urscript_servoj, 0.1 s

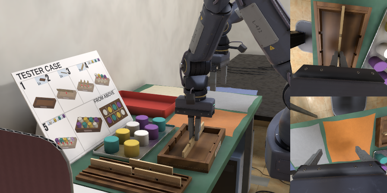R joints -10 24 1 111 -26 52 28, 412 -170 129, 0 0 -100, 0 100 0, 110. L joints -3 31 7 122 -41 37 -37, 372 162 46, 0 0 -100, 99 15 0, 5. Torso joints 494. Base. Camera -7 1102 472, 48 -83 -28, -87 -50 -2
servoj([-0.1757, 0.4113, 0.0154, 1.9414, -0.4491, 0.9091, 0.4901]) # right
rq_move(0) # right
servoj([-0.0481, 0.5468, 0.1174, 2.1378, -0.7239, 0.6455, -0.6495]) # left
rq_move(242) # left
set_torso([0.494])
set_base([0.000, 0.000, 0.0000])

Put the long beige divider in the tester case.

servoj([-0.0522, 0.5603, 0.1086, 2.1390, -0.7353, 0.6310, -0.6386]) # left
rq_move(255) # left
